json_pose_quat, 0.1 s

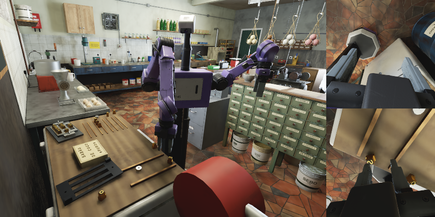R 483 -211 94, -1 -1 -100, -43 -90 1, 40. L 400 290 338, 1 0 -100, 87 -50 1, 94. Base. Camera 1166 -363 562, -92 18 -36, 18 98 3
{"right": {"position": [0.483, -0.211, 0.094], "rotation": [0.007, 0.976, -0.220, -0.002], "gripper": 0.040}, "left": {"position": [0.400, 0.290, 0.338], "rotation": [0.003, 0.866, 0.501, 0.002], "gripper": 0.094}, "base": [0.000, 0.000, 0.000]}

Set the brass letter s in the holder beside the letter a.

{"right": {"position": [0.497, -0.187, 0.078], "rotation": [0.003, 0.981, -0.192, 0.000]}}
